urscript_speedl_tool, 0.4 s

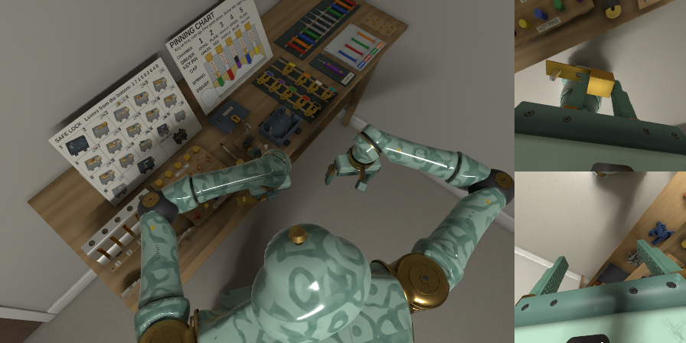R 306 906 433, 0 100 0, -99 0 -11, 110. L 62 934 394, -3 99 10, 97 0 26, 36. Base. Camera 1950, 4 89 45, 100 -4 0

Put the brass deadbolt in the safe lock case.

speedl(in_tool([0.000, 0.000, 0.000, 0.00, 0.00, 0.00]), a=5) # right
rq_move(0) # right
speedl(in_tool([0.000, 0.000, 0.000, 0.00, 0.00, 0.00]), a=5) # left
rq_move(204) # left
set_base([0.143, -0.261, 0.309])
